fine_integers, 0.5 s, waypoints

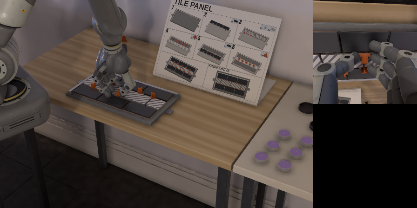R 453 56 52, 11 14 -98, -35 93 9, 23, tips 0 -23 176, 30 18 177, 0 23 179, -30 18 177. Base. Camera -239 -1129 906, 49 67 -56, 80 -60 -2
45289,5551,5239,-5199,29563,1813,2252,0,-2266,17571,3034,1773,17709,0,2316,17851,-3034,1768,17709,0,0,0

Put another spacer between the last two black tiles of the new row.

52011,9380,10844,-5249,29499,1140,2823,0,-2666,17571,3034,2452,17779,0,2441,17846,-3034,2447,17779,15,1,-3
